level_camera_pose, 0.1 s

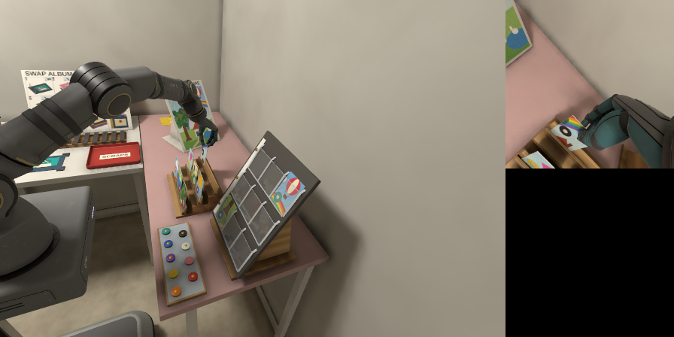R -134 448 815, -16 98 -7, 90 18 40, 5, tips 13 30 104, 18 48 105, 3 47 105. Base. Camera 611, 6 56 83, 99 -11 0
R467612454484598493590518540005t500500500i500500500m500500500 B500500500

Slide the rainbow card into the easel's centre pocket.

R466613454484598493590518540001t500504500i500495500m500495500
